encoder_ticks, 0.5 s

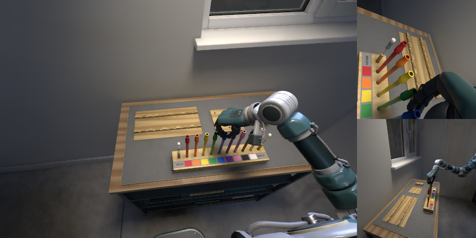R joints -1 53 4 126 67 -80 -20, 412 -246 209, 1 -10 -100, 68 73 -6, 9, tips 15 34 124, 24 56 125, 7 60 125, -10 43 56, -22 42 50. Torso joints 822. Base. Head -10 52. Camera 126 -18 716, 61 -11 -79, -17 -98 0
2041,2647,2091,3482,2807,1135,1823,9,15,34,124,24,56,125,7,60,125,-10,43,56,-22,42,50,822,0,0,2048,1933,2640

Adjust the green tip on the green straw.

2044,2647,2089,3480,2807,1135,1823,15,15,31,124,24,61,125,7,62,125,-10,41,61,-22,41,54,822,0,0,2048,1934,2640
